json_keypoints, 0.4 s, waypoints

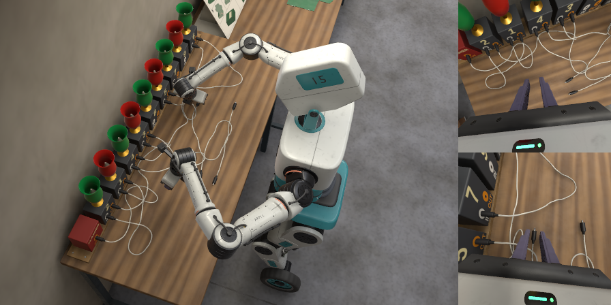R 545 -226 37, -5 -47 -88, -99 10 0, 27. L 486 249 178, 27 -6 -96, -24 -97 0, 27. Base. Camera 103 968 1804, 12 -48 -87, -96 -29 3
{"right": {"points": [551.5, -170.1, 142.7, 568.6, -228.5, 36.7, 522.3, -223.7, 36.8]}, "left": {"points": [453.7, 256.6, 293.5, 480.2, 226.3, 178.1, 491.5, 271.5, 178.2]}, "base": [0.0, 0.0, 0.000]}

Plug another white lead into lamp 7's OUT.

{"right": {"points": [552.0, -169.5, 123.1, 555.2, -226.5, 17.2, 535.3, -224.3, 17.3]}, "left": {"points": [453.9, 256.2, 293.4, 480.4, 225.9, 178.0, 491.7, 271.0, 178.1]}, "base": [0.4, 0.0, 0.001]}
